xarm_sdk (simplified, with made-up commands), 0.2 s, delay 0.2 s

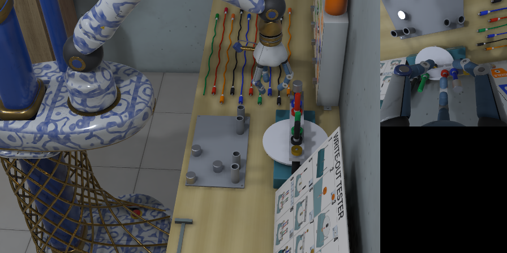R 577 -7 217, 0 0 -100, 68 74 0, 42, tips 0 -29 147, 25 14 146, -25 14 147. Base. Camera 544 -1331 1302, -11 72 -68, 99 8 -7
arm.set_servo_cartesian([576.6, -7.2, 216.7, 180.0, 0.3, 137.3])
arm.set_gripper_position(250)
arm.move_thumb(0.0, -29.1, 146.5)
arm.move_index(25.1, 14.3, 146.4)
arm.move_middle(-24.9, 14.3, 146.6)
base.move(0.0, 0.0, 0.0)

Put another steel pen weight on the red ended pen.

arm.set_servo_cartesian([494.8, -30.4, 163.5, 180.1, -0.1, 141.4])
arm.move_thumb(0.0, -29.5, 146.5)
arm.move_index(25.3, 14.3, 146.3)
arm.move_middle(-25.0, 14.3, 146.5)
